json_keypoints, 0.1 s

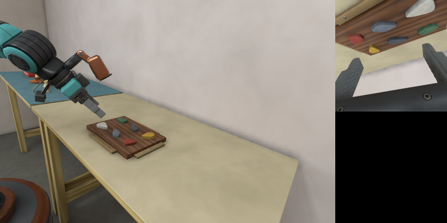R 401 -315 119, 63 -23 -74, 35 94 0, 89. Camera 105 -822 327, 76 56 -34, 62 -78 9
{"arm": {"points": [325.2, -287.3, 207.7, 381.9, -366.6, 118.8, 420.2, -264.0, 119.2]}}

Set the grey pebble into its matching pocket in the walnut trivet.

{"done": true}
